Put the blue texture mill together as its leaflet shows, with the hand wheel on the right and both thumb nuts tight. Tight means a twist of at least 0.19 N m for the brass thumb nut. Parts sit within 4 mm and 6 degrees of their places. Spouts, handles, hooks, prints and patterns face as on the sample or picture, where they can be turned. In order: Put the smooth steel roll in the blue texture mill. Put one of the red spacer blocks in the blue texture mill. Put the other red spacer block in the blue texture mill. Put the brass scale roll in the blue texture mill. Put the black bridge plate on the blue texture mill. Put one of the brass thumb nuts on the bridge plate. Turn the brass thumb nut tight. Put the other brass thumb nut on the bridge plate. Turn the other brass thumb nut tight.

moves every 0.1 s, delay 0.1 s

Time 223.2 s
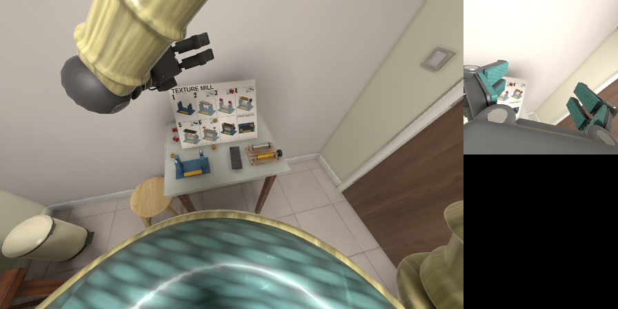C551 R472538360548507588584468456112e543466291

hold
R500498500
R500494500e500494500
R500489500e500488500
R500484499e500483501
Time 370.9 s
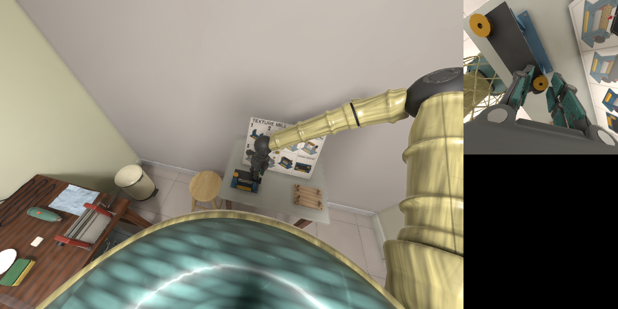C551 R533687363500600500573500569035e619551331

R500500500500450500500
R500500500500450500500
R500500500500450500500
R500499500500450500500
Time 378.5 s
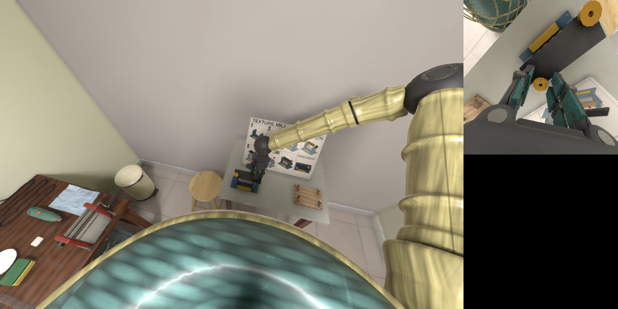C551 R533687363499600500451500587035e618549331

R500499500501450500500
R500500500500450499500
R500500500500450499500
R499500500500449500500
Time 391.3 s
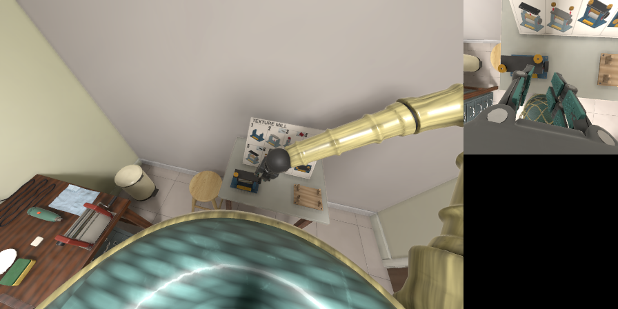C551 R535663347495594535587521455036e635539315

R500500500
hold
hold
hold
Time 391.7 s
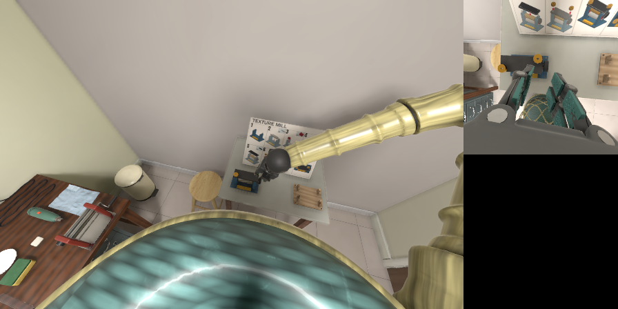C551 R535663347495594535587521456036e636539315

hold
hold
hold
hold
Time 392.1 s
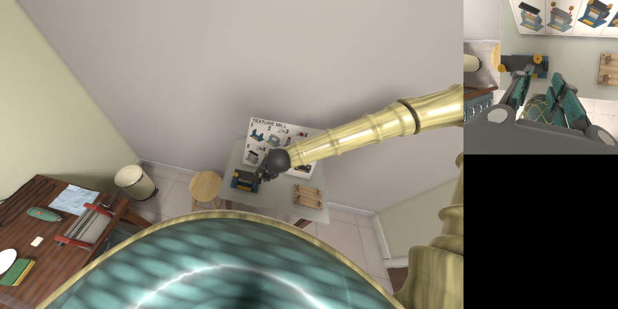C551 R535663347495594535587521456036e635539315

hold
hold
hold
hold
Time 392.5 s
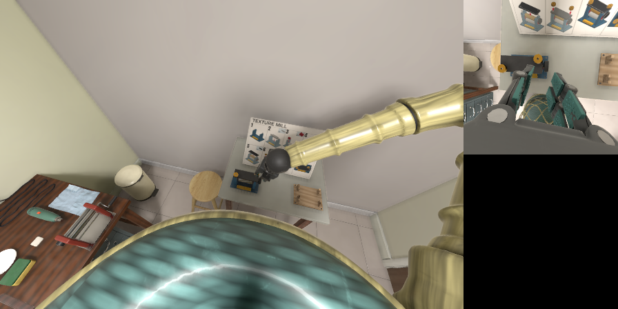C551 R535663347495594535587521456036e635539315

done
